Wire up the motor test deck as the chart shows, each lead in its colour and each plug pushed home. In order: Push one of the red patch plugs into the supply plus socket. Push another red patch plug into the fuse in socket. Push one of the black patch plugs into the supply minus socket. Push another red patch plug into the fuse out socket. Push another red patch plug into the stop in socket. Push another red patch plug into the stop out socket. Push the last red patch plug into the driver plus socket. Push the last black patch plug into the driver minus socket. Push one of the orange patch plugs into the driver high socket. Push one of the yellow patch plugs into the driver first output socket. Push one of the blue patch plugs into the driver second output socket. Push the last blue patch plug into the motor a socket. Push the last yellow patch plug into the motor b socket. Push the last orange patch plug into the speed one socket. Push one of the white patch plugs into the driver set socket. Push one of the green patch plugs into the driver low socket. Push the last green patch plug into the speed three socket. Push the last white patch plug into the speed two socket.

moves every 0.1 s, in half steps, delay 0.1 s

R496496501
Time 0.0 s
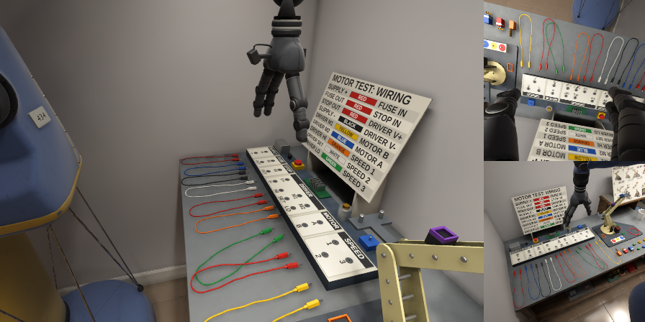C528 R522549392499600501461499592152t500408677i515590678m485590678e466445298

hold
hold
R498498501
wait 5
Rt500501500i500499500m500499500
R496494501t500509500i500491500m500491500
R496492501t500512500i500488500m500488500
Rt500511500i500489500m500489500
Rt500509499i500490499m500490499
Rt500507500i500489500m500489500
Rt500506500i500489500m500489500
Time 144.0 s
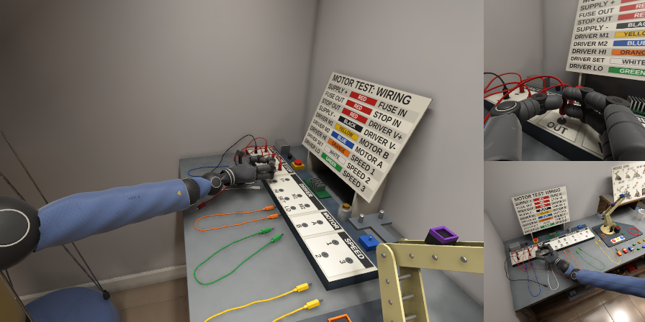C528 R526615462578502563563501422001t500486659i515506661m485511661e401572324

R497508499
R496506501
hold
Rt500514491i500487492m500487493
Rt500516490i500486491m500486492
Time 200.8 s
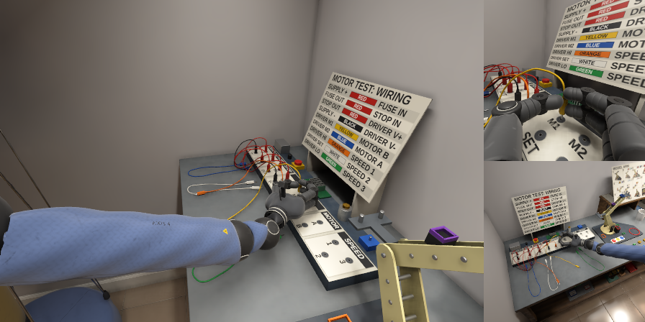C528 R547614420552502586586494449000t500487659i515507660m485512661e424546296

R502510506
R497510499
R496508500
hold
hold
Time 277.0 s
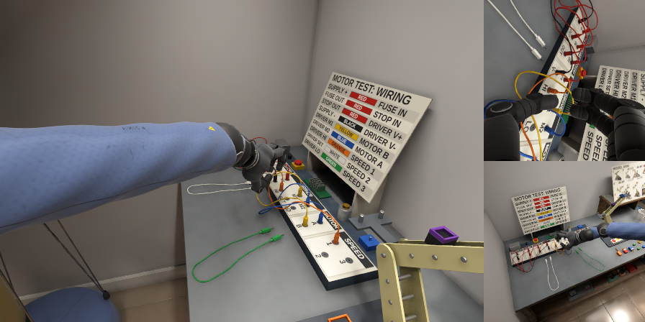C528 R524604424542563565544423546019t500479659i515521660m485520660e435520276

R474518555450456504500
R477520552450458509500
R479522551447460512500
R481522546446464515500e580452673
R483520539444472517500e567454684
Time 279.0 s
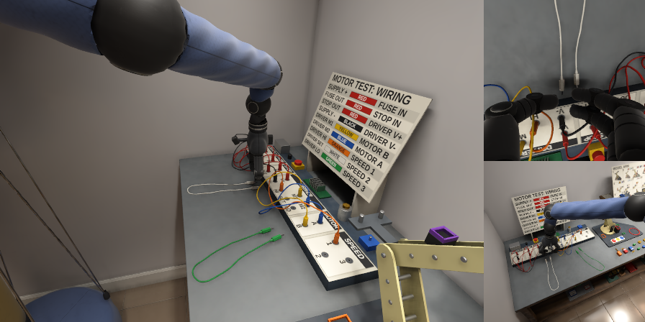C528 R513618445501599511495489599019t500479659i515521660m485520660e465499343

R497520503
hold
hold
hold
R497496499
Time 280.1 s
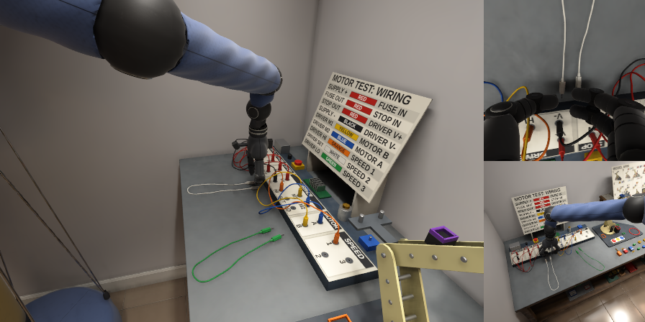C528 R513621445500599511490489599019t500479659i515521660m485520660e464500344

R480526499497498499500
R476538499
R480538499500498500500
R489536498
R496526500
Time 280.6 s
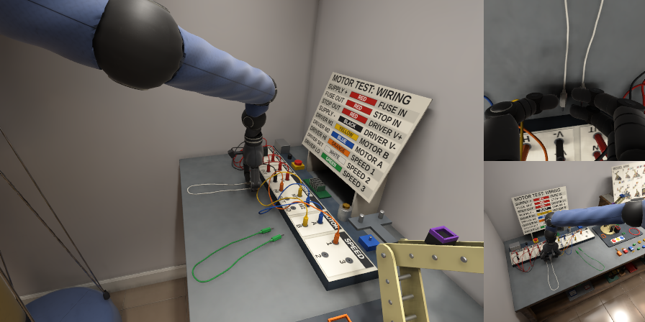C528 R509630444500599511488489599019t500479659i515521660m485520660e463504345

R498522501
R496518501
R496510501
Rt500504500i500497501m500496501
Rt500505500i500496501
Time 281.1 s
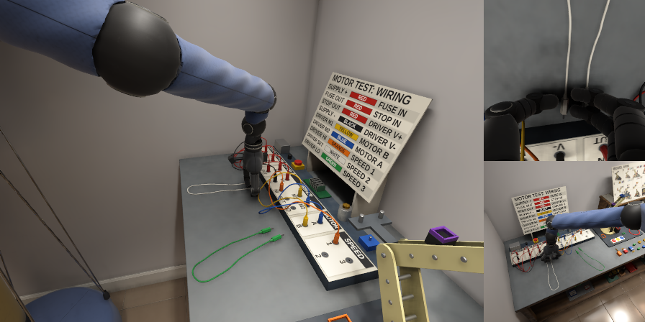C528 R509634444500599511488489599018t500479659i515519659m485520660e461507346

Rm500495500
Rt500504500i500496501m500495500
Rt500503500i500496501m500495500
Rt500503500i500496501m500495500
Rt500498500i500496501m500500499
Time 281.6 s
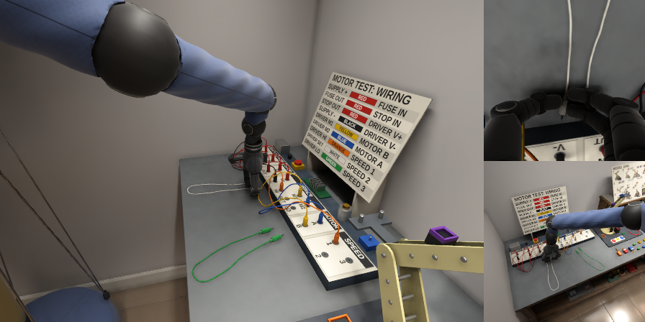C528 R509634444500599512488489599005t500485659i515513659m485513660e461507345

Ri500496501m500501500
Ri500495500
Ri500495500
Ri500495500
Ri500495500
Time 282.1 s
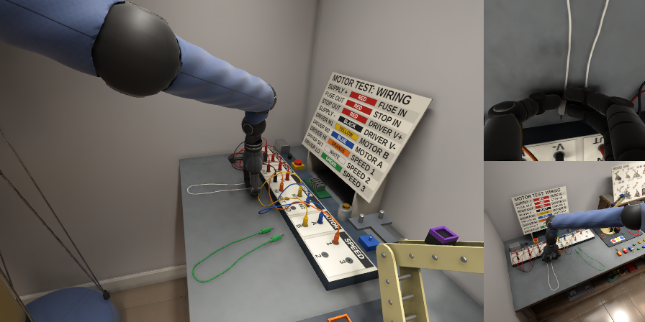C528 R509634445500599512488488599006t500483659i515510660m485514660e461507345

Ri500495500
Rt500502500i500500499m500499500
Rt500504499i500499499m500497499
Rt500505498
Ri500498499
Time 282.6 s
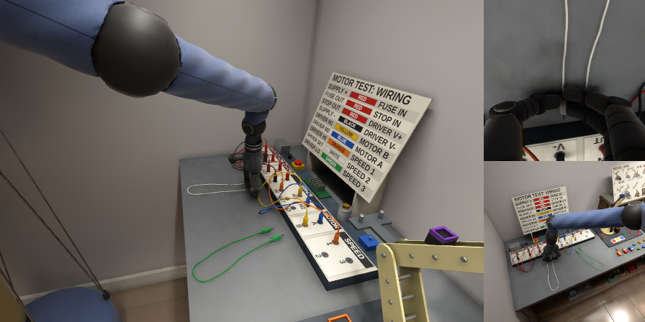C528 R509634444500599512488488599003t500484659i515507660m485513660e461507345

hold
hold
R496494501
R495480498e504488500
R485456482501500497500m500497499e509478462
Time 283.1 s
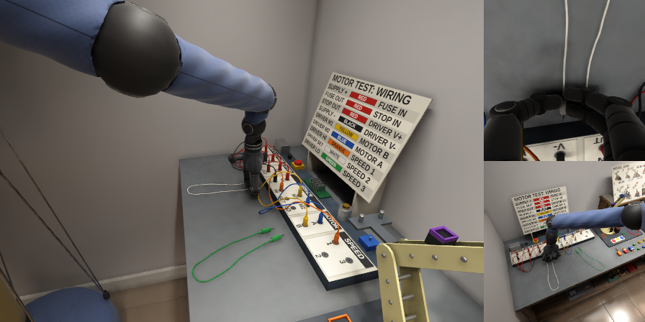C528 R509634444500599511488489599003t500485658i515508660m485513660e461507345

R473434463507500497500i500496498
R463432448517500500500t500504498m500496498
R458438447526500501500
R457442444530500501500e458520347
R455438438533502502500t500505497i500495497m500495497e445522341
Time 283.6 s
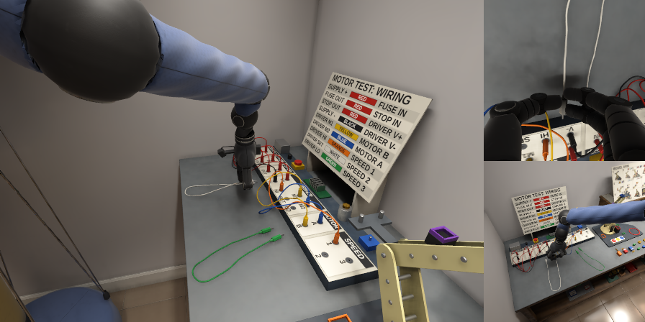C528 R503620435501598522488478597002t500485658i515508660m485512660e461503321

R452434431534502504500
R446426422534504506500t500506497i500494497
R442424417534506510500
R441422413535506512500t500507496i500493496m500494497
R443422413534508515500
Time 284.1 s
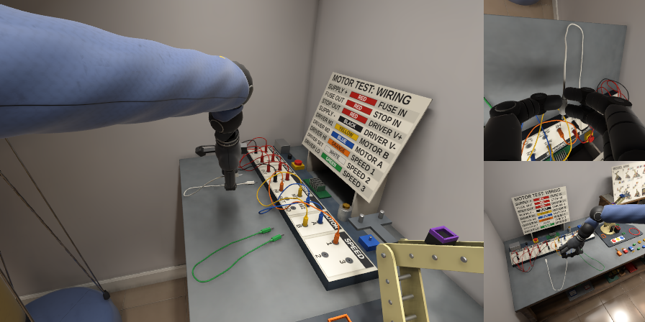C528 R489601415499586551494449586002t500485658i515508661m485512660e447502279

R445422412532508516500t500508496i500492496m500493497
R444422410532510517500
R444422410532510522500t500509495i500491495m500492496e412436384
R446420409533512524500
R450420410532514526500t500511494i500490494m500491495
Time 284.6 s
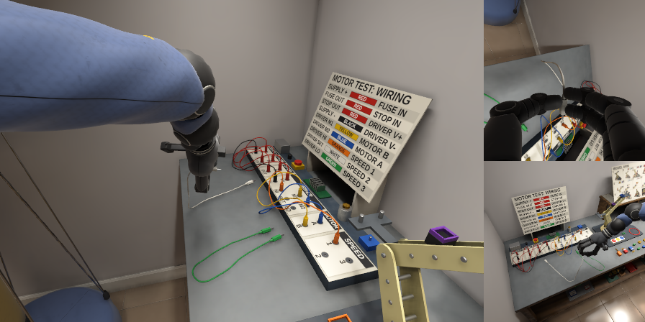C528 R476581392493570572511429570002t500485658i515507661m485512660e426490245

R453420407533516530500
R462420412535520536500
R471424415536524544500t500512493i500489494m500490495
R489436432536528548500
R509454451534532549500
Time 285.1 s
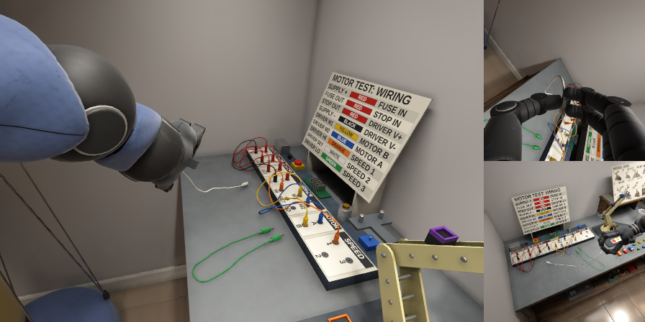C528 R467560369491544589546423543001t500486659i515507661m485512660e404470224

R531476481529534549500t500514492i500488493m500489494
R553494505528536549500
R572512530527538548500t500515491i500487492m500488493
R585530549525540544500
R590540562523540538500e533598541
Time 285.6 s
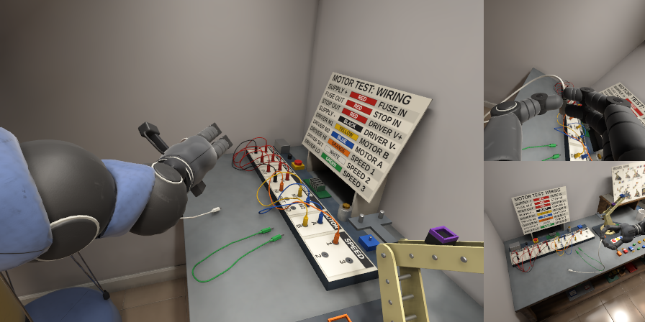C528 R478557368504523597581443511001t500486659i515507661m485512661e401472222

R591546568519540531500t500516490i500486491m500486492
R588548573517540528500
R584550575516538524500
R583554575515538522500t500517489i500484490m500485491
R583556575514540518500e522612575
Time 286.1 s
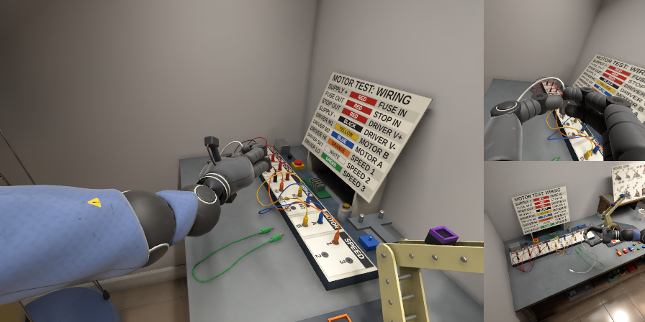C528 R504571387532512594592473472001t500486659i515507661m485512661e409498235

R581556576515542516500e519612583
R581558576514542514500
R575558572515544511500
R569554568514544509500
R555548558513542506500
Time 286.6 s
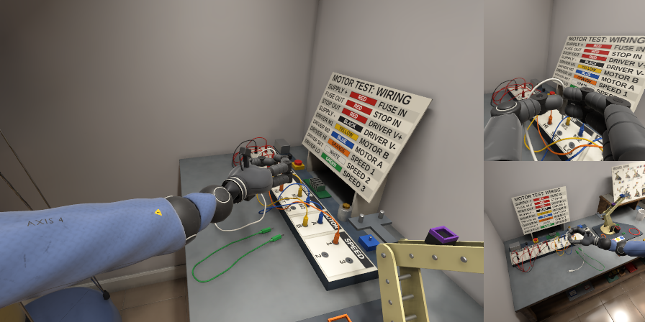C528 R526586406561506579579491440001t500486659i515507661m485512661e413528258

R547540548512540504500e490594602
R531538537507530502500e494570584
R523534527e500544562
R511540513500506500500e499530541
R501552504t500516490i500486491m500487492e494526534
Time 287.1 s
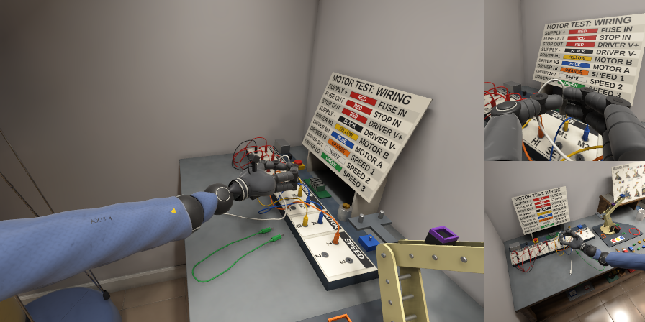C528 R536597416577503564564497423001t500486659i515507661m485512661e411548279

R494562500t500513492i500488493m500489494e491528531
R492558501e491526531
R492548501e493522526
R494536500500502500500e493516522
R496520500
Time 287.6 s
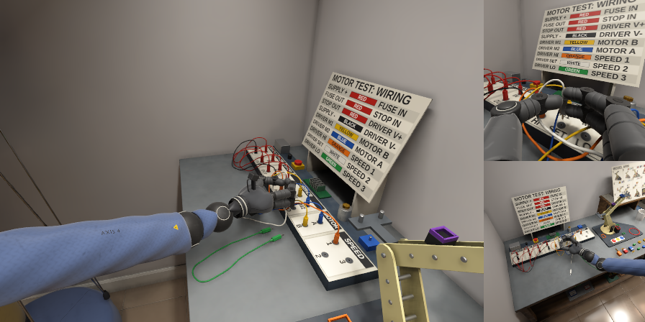C528 R535610416577503563563498423001t500486659i515507661m485512661e409554286

hold
R498498501
hold
hold
hold
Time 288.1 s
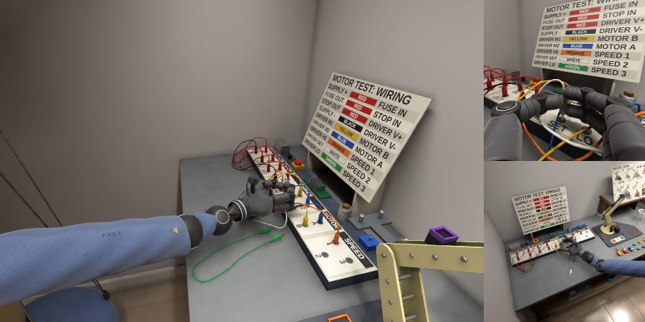C528 R535613416578503563563498422001t500486659i515507661m485512661e408555288

hold
R497496503
hold
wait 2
R507502508501500502500
R514508514501500504500
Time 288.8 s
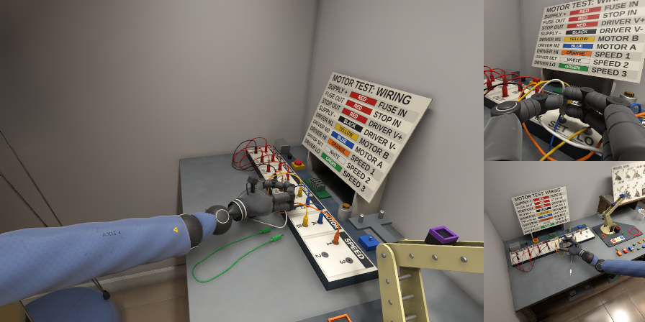C528 R535613416578503563563498422001t500486659i515507661m485512661e408555288

R511510511
R503510503
R497508499
R496508501
Rt500514491i500487492m500488493
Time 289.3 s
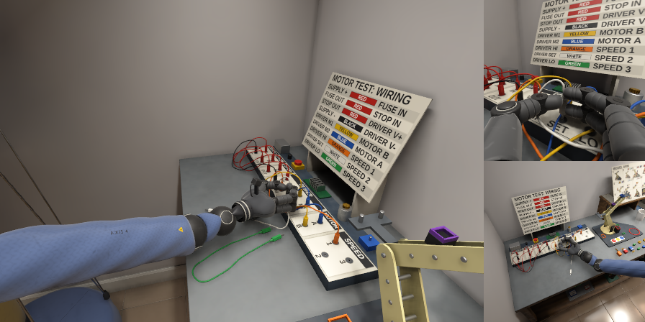C528 R537616418578504563563499422001t500486659i515507661m485512661e409556292

Rt500516490i500486491m500486492
Rt500518488i500484490m500485491
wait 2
R496488500
R496476500
R495478493
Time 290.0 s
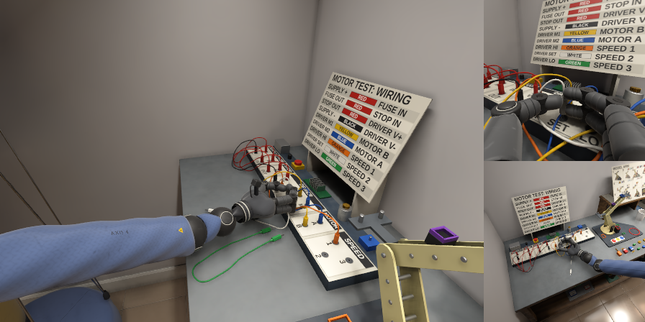C528 R537617418578504563563499422001t500486659i515507661m485512661e409557292

R497486486t500515491i500486492m500487493
R497494482t500513492i500488493m500489494e504490488
R496494484
R496496491
hold
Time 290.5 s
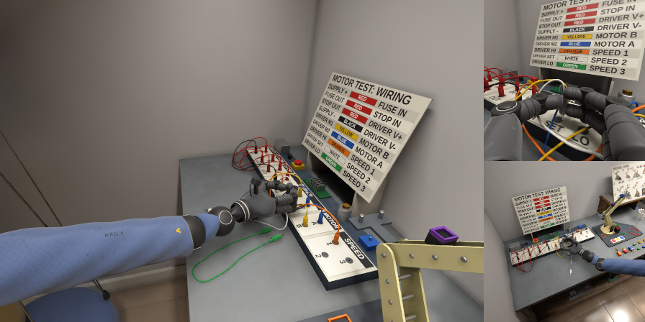C528 R537614415578504563563499422001t500486659i515507662m485512661e409554288

hold
hold
R498504501
R499510503
R499508509
R500500517
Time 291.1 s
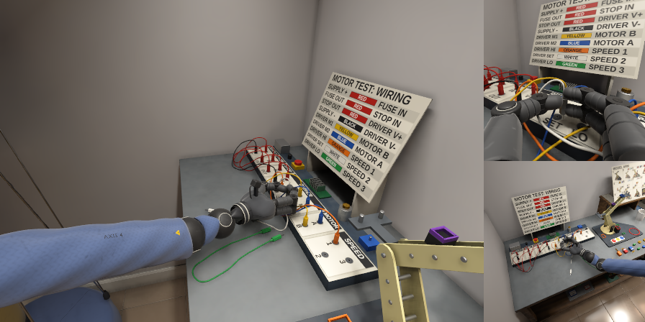C528 R537616414578504563563499422001t500486659i515507662m485512661e409555288

R500496522
R499496520
R498494511
R497492503
R497496499
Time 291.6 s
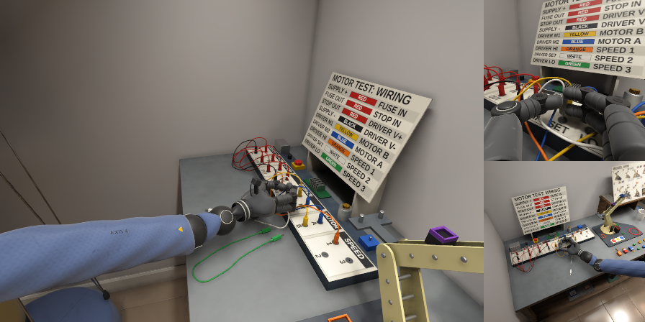C528 R537616418578504563563499422001t500486659i515507662m485512661e409556291

R497502499
R498506501
R499506503
R498504501
R496502501t500514491i500487492m500488493
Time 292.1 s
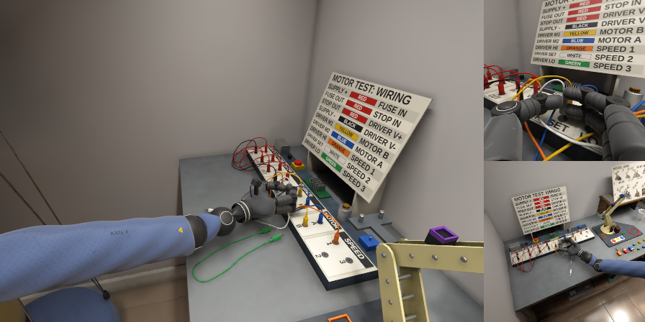C528 R537617418578504563563499422001t500486659i515507662m485512661e409557292

Rt500516490i500486491m500487492
Rt500517488i500485490m500485491
Rt500518488i500484490
R496504501
R496510501
R496516501
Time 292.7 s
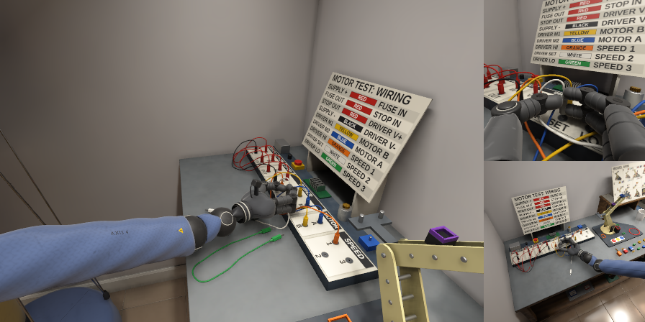C528 R537617418578504563563499422001t500486659i515507662m485512661e409557293

R496518501
R496520500
R496526500e503506514
R496530500
R496534500
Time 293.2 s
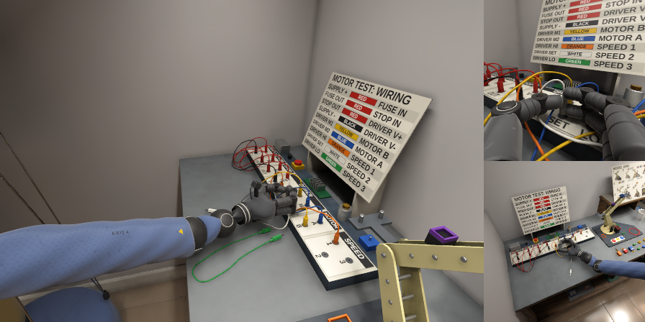C528 R538619418578503563563499422001t500486659i515507662m485512661e409557294

R496534500
hold
hold
R496516500
R496500501
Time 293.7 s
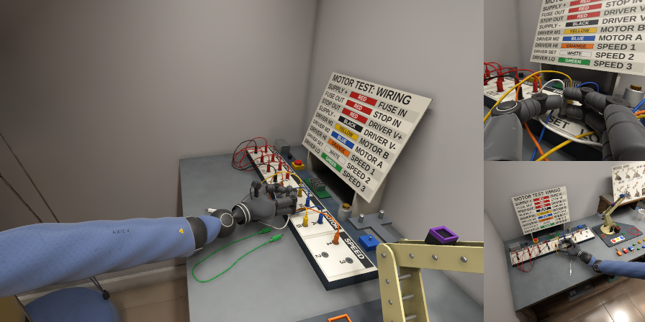C528 R538619418578504562562498422001t500486659i515507662m485511661e410557295

R498496501t500512492i500490493m500490494
R496494501t500502497i500502497m500500497
R494490500t500495500i500511498m500506499
R494486500506500498500t500493500i500512499m500508499
R496486500t500493501i500511500m500507500
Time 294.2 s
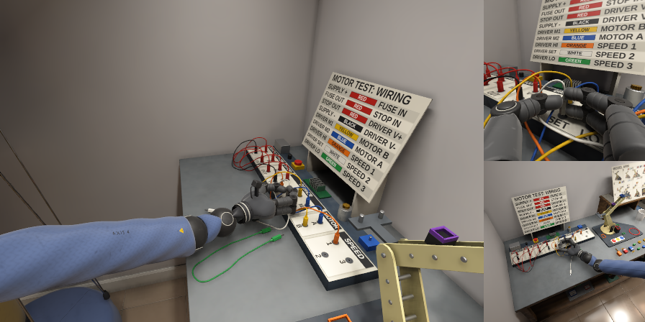C528 R538619418578505562563499422002t500486659i515508660m485512660e409557292

Rt500495500i500505501m500506501
Rt500499500
Ri500499501
Rt500501500i500499500
Rt500506500i500495500m500496500
Ri500494500m500495500
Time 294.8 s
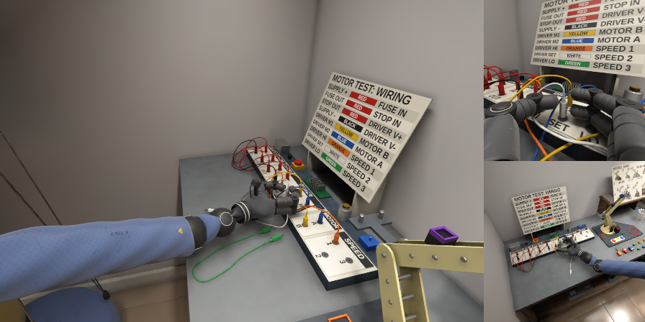C528 R537617418578503562563500422018t500479659i515519661m485521660e409557292

Rm500495500
Rt500503500i500495500m500495500
Rt500503500i500494500m500495500
Rt500503500i500494500m500495500
Rt500504500i500494500m500495500
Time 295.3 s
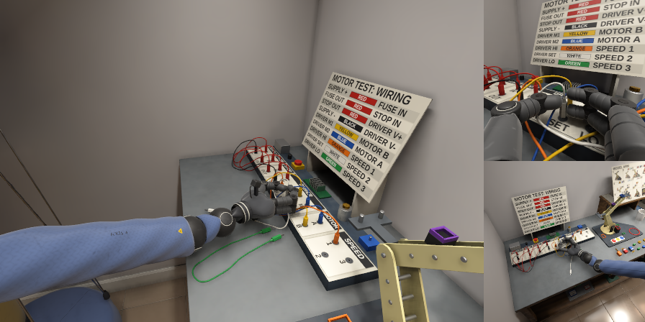C528 R537617418578503563563500422004t500486659i515512661m485514660e409557292

Rt500499499i500494499m500500499
Rt500501499i500499499m500498499
Rt500507495i500495496m500493496
Rt500514492i500491494m500489495
Rt500512493i500492495m500490495
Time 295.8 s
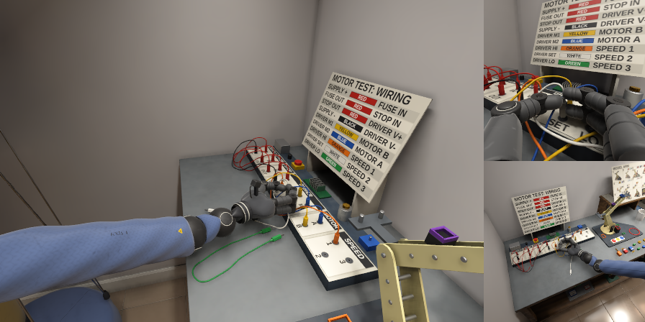C528 R537617418578503563563500422001t500486659i515506660m485513660e409557292

Rt500512493m500489495
Ri500493496
hold
hold
R498504501
R498512501
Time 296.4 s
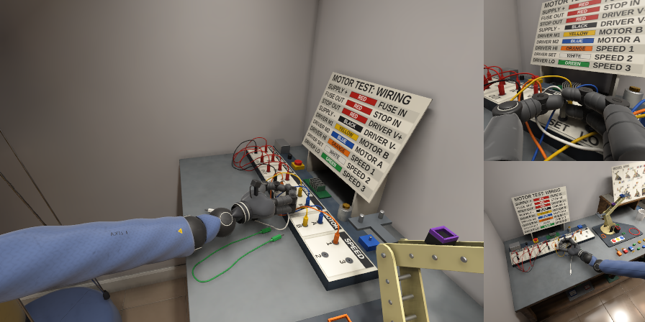C528 R537617418578503563563500422000t500487659i515504659m485513661e409557292

R496518501t500513491i500492495m500488494
R496522501t500514491i500491495m500487494
R496528501t500516490i500490494m500486493
R496526501t500517488i500489493m500484492
R496526501
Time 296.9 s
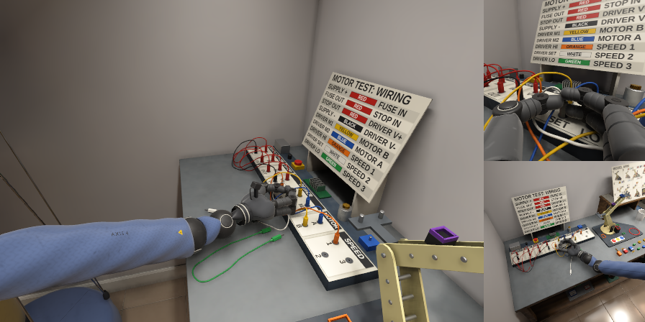C528 R537619418578503562562500422000t500488659i515503659m485512660e408558294

hold
hold
R496512500500500500500e501500502
R496500500e503498497
R498498501t500512491i500496496m500490494
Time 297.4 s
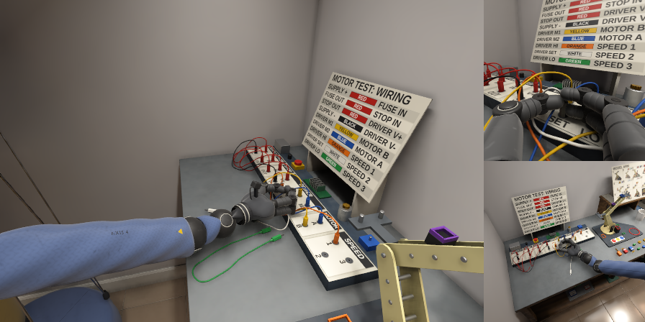C528 R537619418578504563563498422000t500487659i515503659m485512661e409558294

R496496501t500501496i500507499m500499497
Rt500493499i500515501m500506499
R496492500t500492500i500515502m500507500
R490484495t500491501i500512502m500507501
R483474489t500496501i500505501m500505501
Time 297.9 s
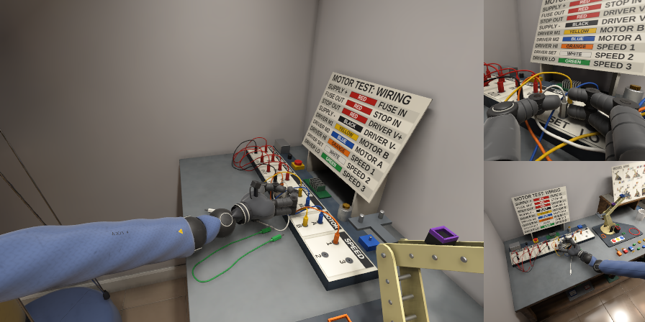C528 R537618418578504562562499422013t500481658i515517660m485517660e409557293

R474464482t500498500i500502500m500504500
R468456478m500501500
R466454479e492478452
R468456478e493478455
R480472488e497486475
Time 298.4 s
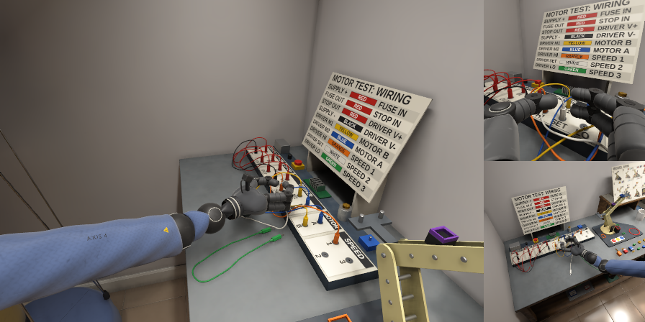C528 R530609412578504562562499422020t500478659i515520660m485521660e406553282

hold
hold
R498498501
hold
hold
hold
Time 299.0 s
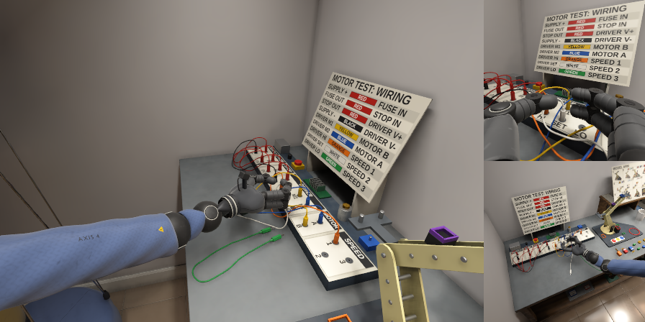C528 R529607411578503562563499422019t500478659i515520660m485520660e406551279

R497496499
hold
hold
hold
R496486500490500497500
R495476498477500496500
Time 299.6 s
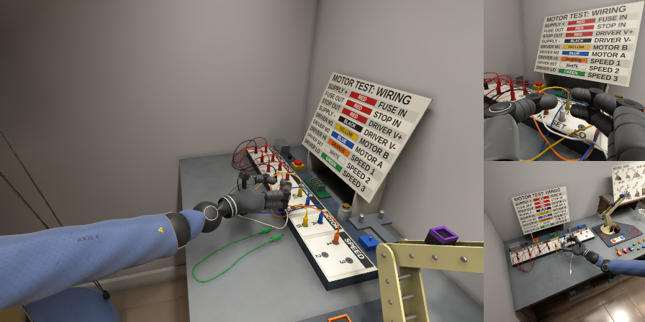C528 R529607411578503562563499422019t500478659i515520660m485520660e406551278

R496472495458498492500
R494478496444494489500
R495482491438492490500e544430459
R492486490436488490500e548428462
R493488488434486491500e545428468
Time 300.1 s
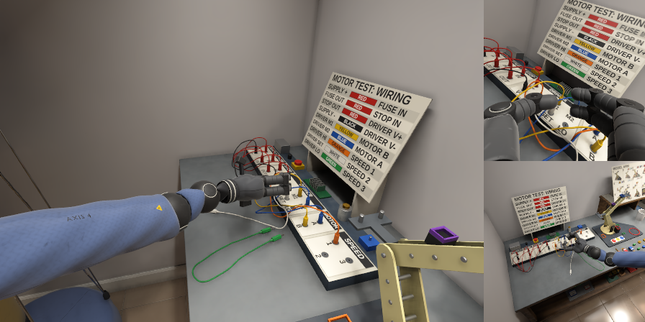C528 R528602409577523560563461433019t500478659i515520660m485520660e413540270

R491492487433482494500
R491492487436478495500
R490494485436476495500
R490498485438474496500
R491498482439472498500e542440497
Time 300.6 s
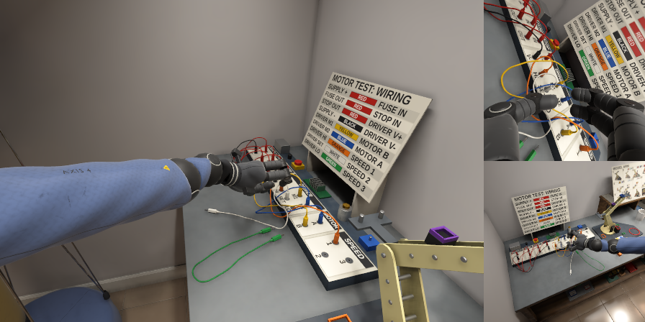C528 R526602405570549552566428478019t500478659i515520660m485520660e423523264

R489502483440468500500e544440502
R491502482442464501500e544446509
R491506482443462503500e543456518
R489506483446460504500e544460524
R490508485446458506500e546462531
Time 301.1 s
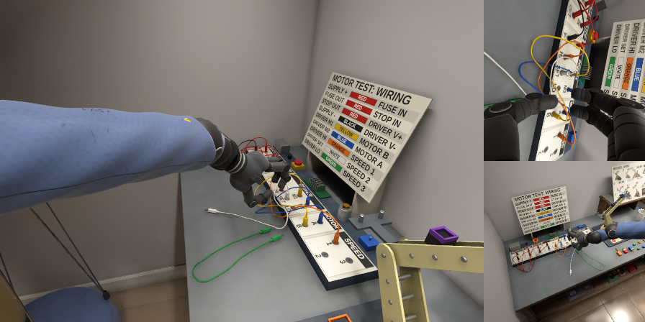C528 R524604400559569542562428530019t500478659i515520660m485520660e433510264

R490512485447458508500
R491512487450456509500
R490512485453454512500
R491514487454450514500
R491516488456450515500
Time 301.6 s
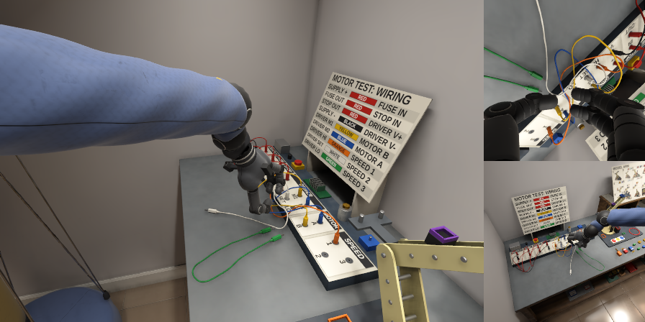C528 R521609395541587526538458582019t500478659i515520660m485520660e443502273

R491516488459448516500e551474570
R492518490462448519500
R493518492463448521500
R491520493466446522500
R492518497468446523500
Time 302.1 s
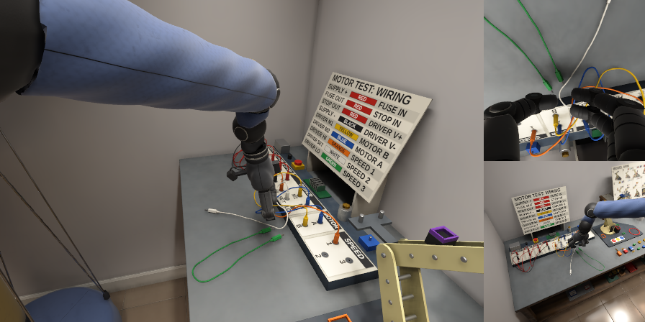C528 R519614391521597509496492600019t500478659i515520660m485520660e454496289

R495520498473448523500
R494522500480462521500
R494522502486476514500
R494514502494488507500
R496504501
